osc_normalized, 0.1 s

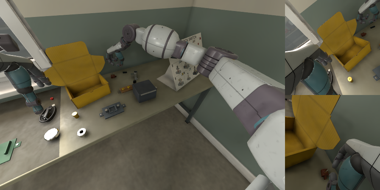R 924 -168 116, 4 7 -100, 74 67 8, 5, tips 24 40 133, 27 76 135, 9 54 93. L 628 158 240, 0 0 -100, -100 0 0, 119, tips 22 14 152, 30 -130 154, 6 -130 154. Base. Camera 250 -37 484, 63 -32 -71, -46 -89 0

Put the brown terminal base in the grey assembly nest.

[0.060, 0.052, -0.063, -0.014, -0.003, 0.012, 0.91, 0.000, 0.000, 0.000, 0.000, 0.000, 0.000, 0.000, 0.000, 0.000, 0.000, 0.000, 0.000, 0.000, 0.000, 0.000, -1.00, 0.000, 0.000, 0.000, 0.000, 0.000, 0.000, 0.000, 0.000, 0.000, 0.000, 0.000, 0.000]
